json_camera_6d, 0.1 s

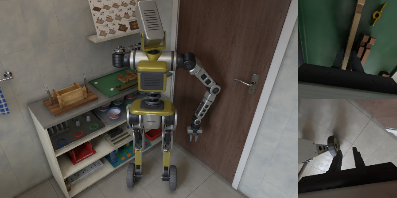R 363 333 1821, 0 84 55, 100 4 -6, 30. L -63 -283 2054, 0 84 54, 65 41 -64, 22. Base. Camera 1743, 0 -84 -55
{"right": {"position": [0.363, 0.333, 1.821], "rotation": [0.073, -0.549, 0.833, 0.997, 0.038, -0.062], "gripper": 0.030}, "left": {"position": [-0.063, -0.283, 2.054], "rotation": [0.758, -0.357, 0.546, 0.652, 0.411, -0.637], "gripper": 0.022}, "base": [0.000, 0.000, 0.000]}

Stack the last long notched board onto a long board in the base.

{"right": {"position": [0.363, 0.333, 1.821], "rotation": [0.073, -0.549, 0.833, 0.997, 0.038, -0.062], "gripper": 0.030}, "left": {"position": [-0.063, -0.282, 2.055], "rotation": [0.758, -0.358, 0.546, 0.653, 0.411, -0.636], "gripper": 0.022}, "base": [0.000, 0.000, 0.000]}
